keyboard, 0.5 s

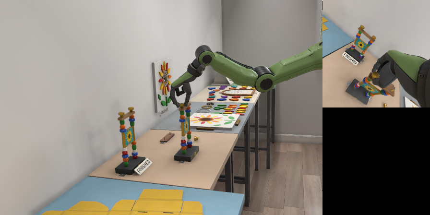R 65 309 1392, 2 100 5, -96 0 29, 14, tips 10 30 124, 24 59 125, 6 61 125, -10 42 56. Base. Camera 554, -1 22 97, 100 6 0

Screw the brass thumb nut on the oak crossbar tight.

> k2 e2 j1 x14 thumb 3 1 -1 ring -1 2 0
